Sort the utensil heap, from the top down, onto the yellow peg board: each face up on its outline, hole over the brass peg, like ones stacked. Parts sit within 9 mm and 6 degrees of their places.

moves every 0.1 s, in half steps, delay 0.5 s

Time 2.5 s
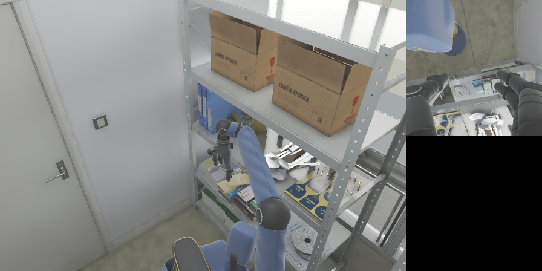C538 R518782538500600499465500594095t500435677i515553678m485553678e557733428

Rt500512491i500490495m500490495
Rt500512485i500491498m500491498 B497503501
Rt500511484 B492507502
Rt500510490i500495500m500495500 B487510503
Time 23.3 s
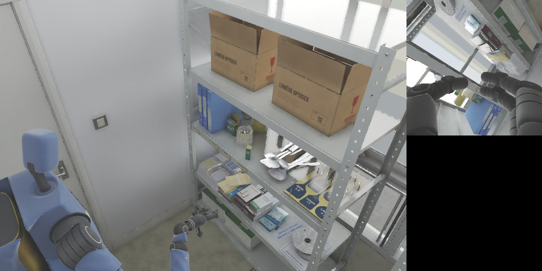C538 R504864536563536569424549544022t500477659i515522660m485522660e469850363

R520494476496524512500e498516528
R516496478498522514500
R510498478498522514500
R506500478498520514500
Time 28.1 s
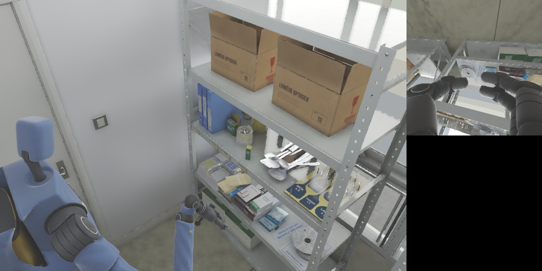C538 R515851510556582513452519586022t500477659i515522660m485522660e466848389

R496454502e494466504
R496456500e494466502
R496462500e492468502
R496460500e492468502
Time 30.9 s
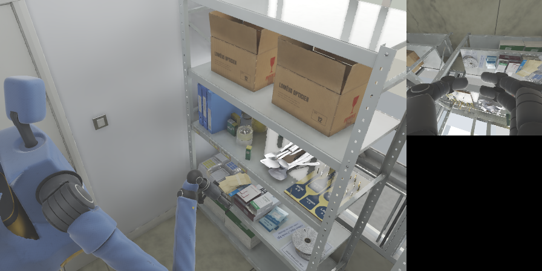C538 R524816516556582513452519586022t500477659i515522660m485522660e473812394

B552496501
B552496501
B552496501
B551496501
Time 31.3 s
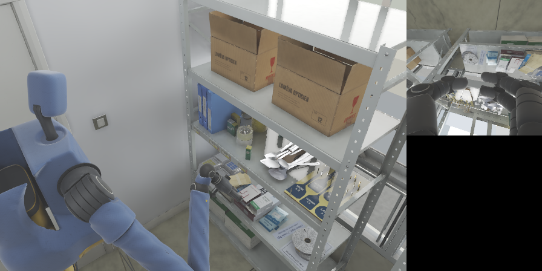C538 R537816525556582513452519586022t500477659i515522660m485522660e485812402

B549497501
B546497501
R496496502 B541497501
B536497501
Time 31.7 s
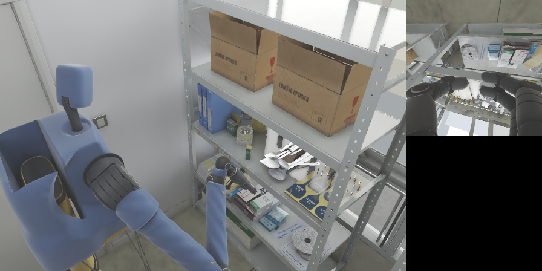C538 R557816537556582513452519585022t500477659i515522660m485522660e504812414

B531498501
B524498501
B518498500
B511499500
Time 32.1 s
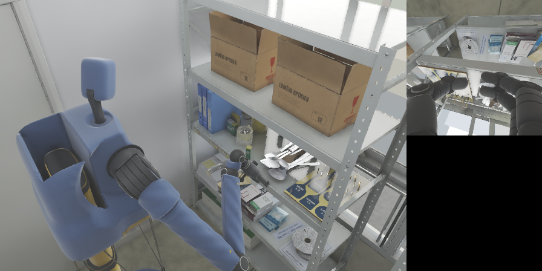C538 R576816550556582513451519585022t500477659i515522660m485522660e526812428

hold
hold
hold
hold
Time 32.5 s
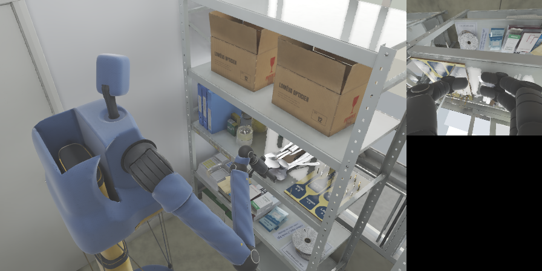C538 R584816556556582514451519585022t500477659i515522660m485522660e535812433

hold
R512502512500502502500
R526502524500502504500
R544504538502504504500
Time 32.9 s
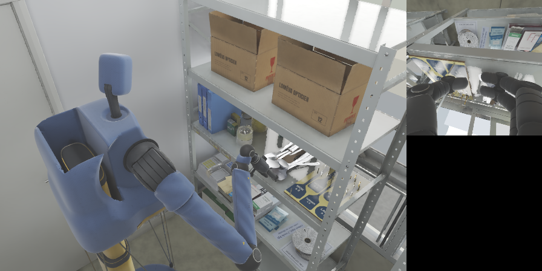C538 R585815557556582514451519585022t500477659i515522660m485522660e537812434

R558506548502504506500
R566508554502506508500e486526594
R570510558502506508500e490518600
R574510560502506506500e490514604
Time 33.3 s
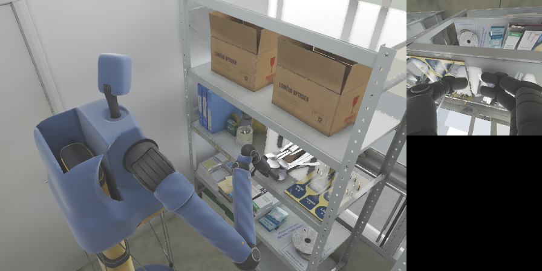C538 R588816558555582513452519586022t500477659i515522660m485522660e536813436

R572510558502506508500e490508608
R568510558502510514500e496496614
R558514558502512518500e504486614
R544514552500514522500e510476608
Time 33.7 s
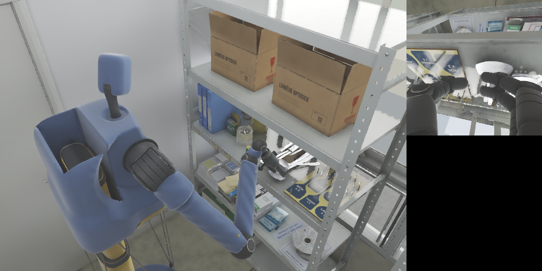C538 R603819571550586512454514588022t500477659i515522660m485522660e533819459

R534512544498516526500
R524510538498516528500
R514512534498514526500
R510510530498514526500
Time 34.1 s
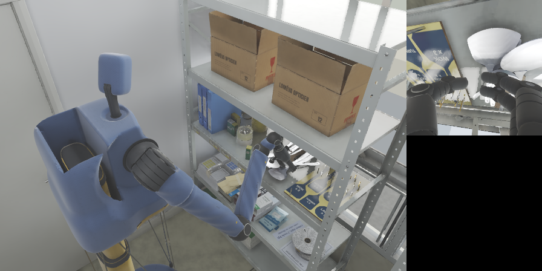C538 R617822582542590511458509590022t500477659i515522660m485522660e532819477

R510510528498516528500
R510510528498516528500e506458580
R510512528498514526500e496464582
R508510526498512524500e492466578
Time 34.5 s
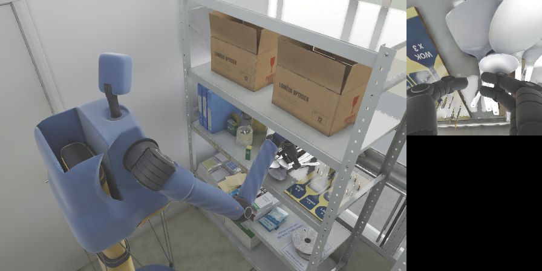C538 R624826592523597505467503595022t500477659i515522660m485522660e535812498

R506508522498512520500e494466564
R502504514500508512500
hold
hold
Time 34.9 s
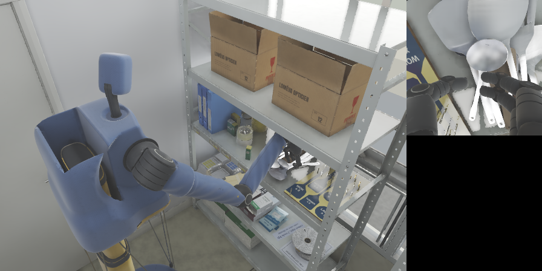C538 R626830598502600502478499598022t500477659i515522660m485522660e537804513

hold
hold
hold
R498496500
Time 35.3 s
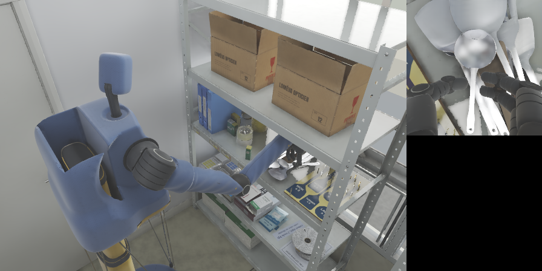C538 R628832602488599501485497599022t500477659i515522660m485522660e536798526

hold
R498496500
R498496500
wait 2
R498506500500498502500
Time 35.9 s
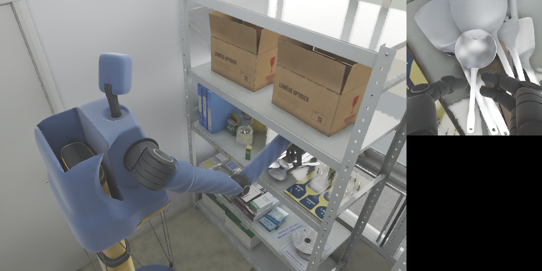C538 R628832602489599501485497599022t500477659i515522660m485522660e536798526

R496516502498498502500
R496520502
R496514500500500500500
R496506500
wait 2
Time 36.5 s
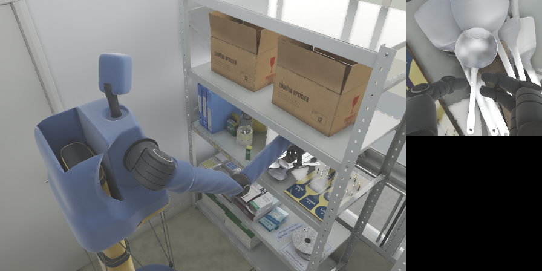C538 R628834602488599500484498599022t500477659i515522660m485522660e535798526

hold
Rt500504500i500496500m500496500
Rt500505500
Ri500495500m500496500
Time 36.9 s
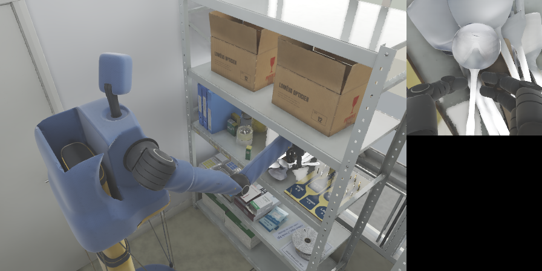C538 R628837602488599501484498599022t500477659i515522660m485522660e535799527

Rt500504500i500495500m500496500
Rt500503500i500495500m500496500
Rt500503500i500495500m500496500
Rt500500501i500500501m500496500
Rt500498500i500501500m500496500
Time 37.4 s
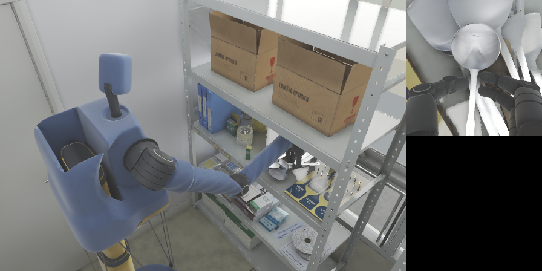C538 R628836602488599500484498599016t500480658i515518660m485518660e535799527

Rm500496501
Rm500495500
Rt500501500i500499500m500501500
Rt500504499i500497499m500499499
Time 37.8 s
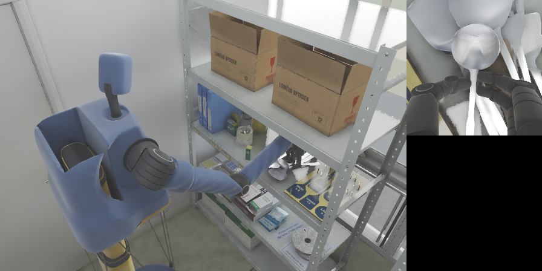C538 R628836602488599500484498599008t500483659i515514660m485514660e535798527

hold
Ri500497499
Rt500503499m500498499
R496492500
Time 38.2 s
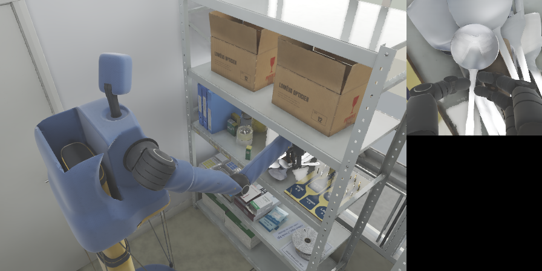C538 R628836602488599500484498599008t500482658i515515660m485510660e535798527

R496488500
R496482500500500498500m500498499
R496476500500500496500t500503499i500497499
R498470500500500492500
R498470498502500492500m500497499
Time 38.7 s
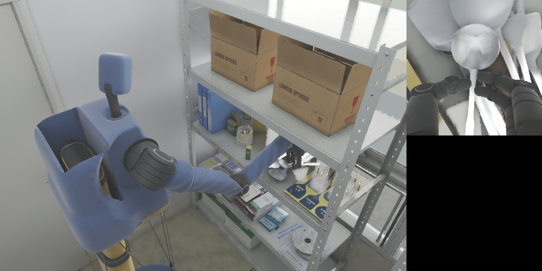C538 R628836602488599500484498599006t500483658i515514660m485511660e535798527

R498480498
hold
R496496502
hold
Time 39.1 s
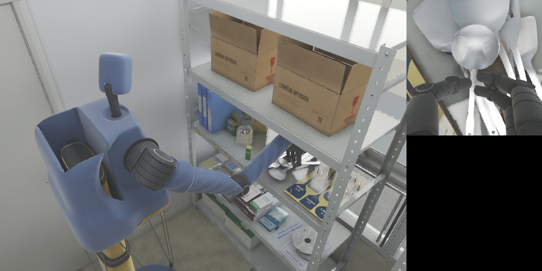C538 R628832602491600500484498599005t500484658i515513660m485510660e535799525

hold
hold
hold
hold
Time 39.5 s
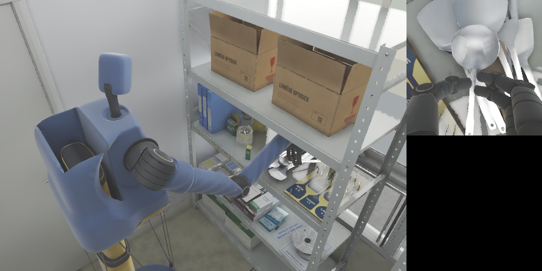C538 R628830602493600501484497599005t500484659i515513660m485510660e535800525

hold
R508486488500496496500
R518474474500494494500
R532464458502490492500
R542458448502488492500
R550458440502486492500
R554464438502484492500
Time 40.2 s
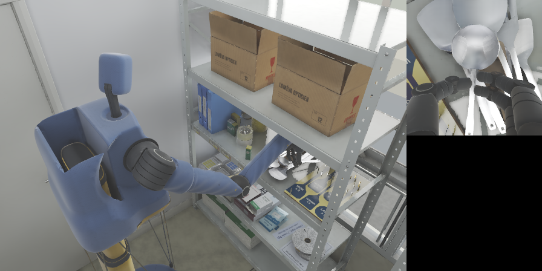C538 R628830602493600501484497599005t500484659i515513660m485510660e535800524

R556474434500484494500
R558480432500484494500
R558490432500482496500
R558498430500482500500
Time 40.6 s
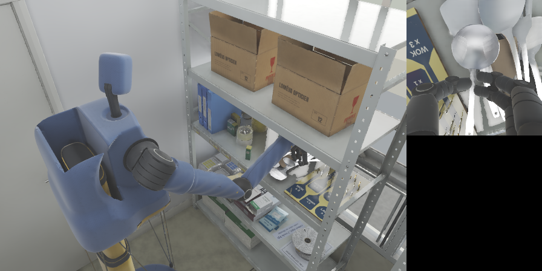C538 R637822592498600502476497597005t500484659i515513660m485510660e539799518

R560502428500482500500
R560504430498482500500
R560504430498484500500
R560504430498484500500
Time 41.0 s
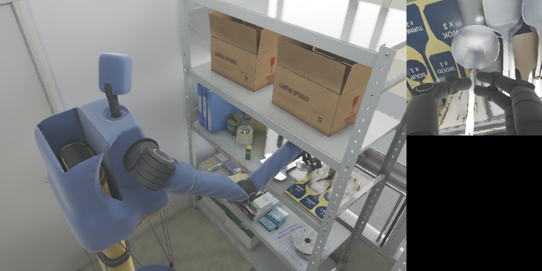C538 R650818578502600503463498593005t500484659i515513660m485510660e544797513

R556508432498484500500
R550510440500486498500
R530520460500490500500
R514524482t500504498m500498500
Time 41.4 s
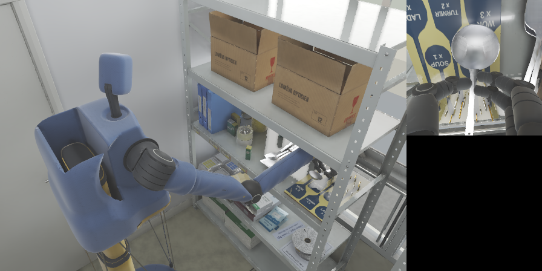C538 R663819564500600503452497588005t500484659i515513660m485510660e549793510

R502514496498498498500
R496502500
hold
hold
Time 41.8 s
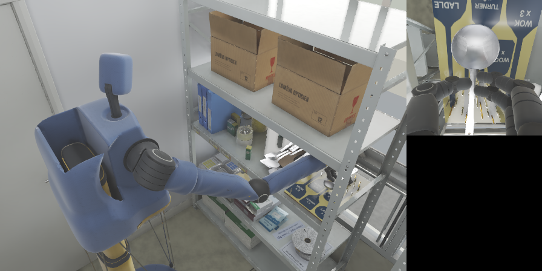C538 R677823548499600503441497581005t500484659i515513660m485510660e557785505

R498502500504502500500
R498506500508502500500
R496508502
R496506502
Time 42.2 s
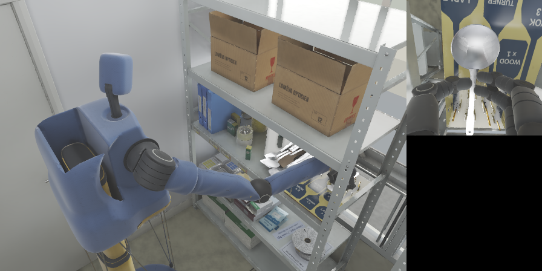C538 R678826547498600502440498580005t500484659i515513660m485510661e557785504

R496510500
R496514500
R496518500
R496518500
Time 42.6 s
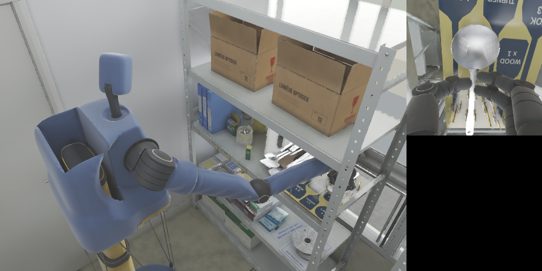C538 R679828547498600505441495580005t500484659i515513660m485510661e556786505

R496518500
R496514500
R496506500
hold
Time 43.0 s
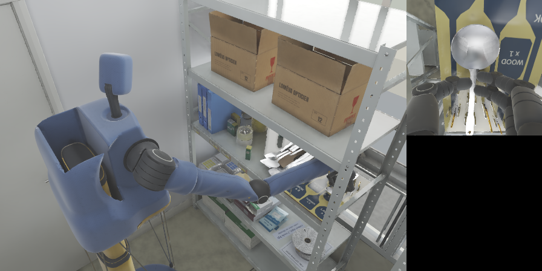C538 R678831547498600505441495580005t500484659i515513660m485510661e556787505

R496496500
hold
Rt500503498i500498499
Rt500501500i500499500m500499500
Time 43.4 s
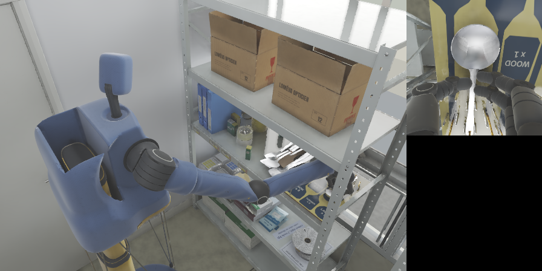C538 R678836547498600505441495580005t500484659i515513660m485510661e555788505

Rt500499500i500501500m500501500
Rt500498500i500502500m500503500
Rt500496500i500504500m500504500
Rt500495500i500505500m500505500
Rt500492500i500506500m500509500
Rt500496500
Rt500499500
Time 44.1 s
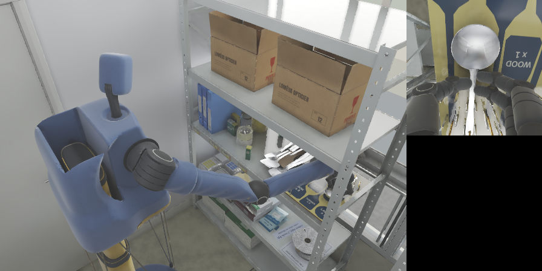C538 R678836547499600505441495580005t500484659i515513660m485510661e555788505

hold
hold
Rm500500499
hold
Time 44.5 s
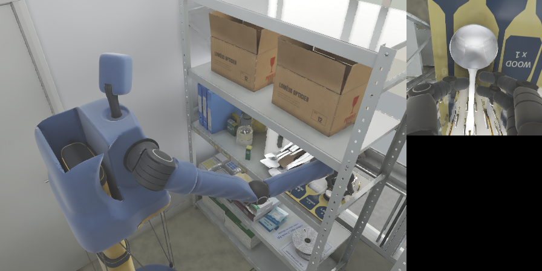C538 R678836547499600505441495580019t500477659i515519660m485518661e555788505

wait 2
R498486498
R496474500
R484464516498500500500
R470460536496498500500
R456462556494498502500
R446470568494498502500
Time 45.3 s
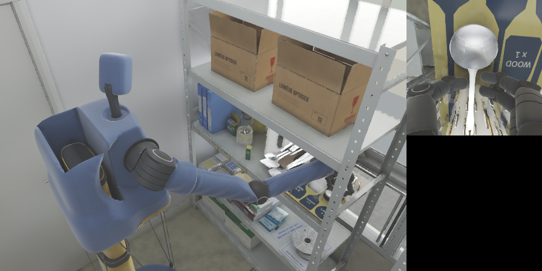C538 R678836547499600505441495580021t500477659i515521660m485521660e555788505

R440482576492496502500
R436490580492496502500e488500528
R434494582494498502500
R434498582494498502500
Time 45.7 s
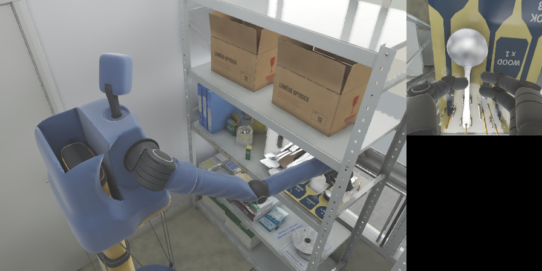C538 R675829552499600503440497580021t500477659i515521660m485521660e553789508

R434500584494496502500
R434498584494496502500
R434498584494498502500
R432500584494498502500
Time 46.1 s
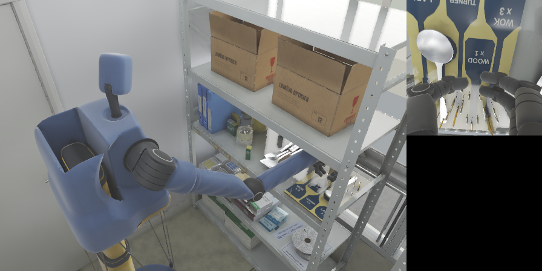C538 R661826569498600498438500579021t500477659i515521660m485521660e549792513

R436500580494498502500
R438498576494498502500
R442500572496498502500
R444502570496498502500
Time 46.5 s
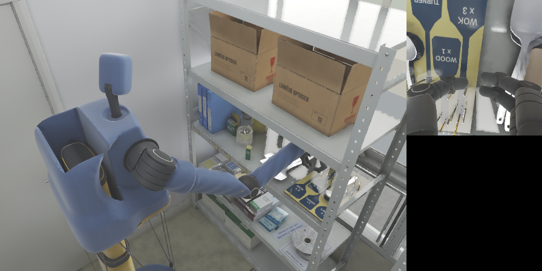C538 R647826587497600493437504577021t500477659i515521660m485521660e543793521

R448502564496498502500
R452500560498498502500
R462502546498498502500
R470500534
